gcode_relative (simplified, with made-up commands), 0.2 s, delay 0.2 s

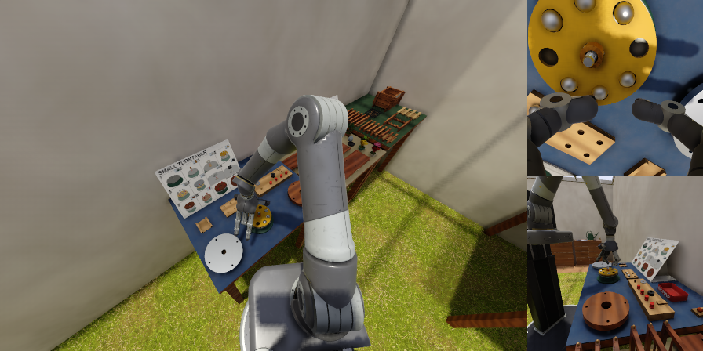R 466 185 887, -1 1 -100, -94 34 1, 32, tips 0 -29 158, 30 122 160, 0 27 160, -30 113 167. Base. Camera 17 150 1703, 66 -6 -75, -9 -100 0

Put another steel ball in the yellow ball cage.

G91 G1 X36.4 Y16.4 Z-10.6 A0.5 B1.4 C2.7 S32.3
M100 (index) 0.0 0.0 -0.3
M100 (ring) 0.0 -3.9 3.5
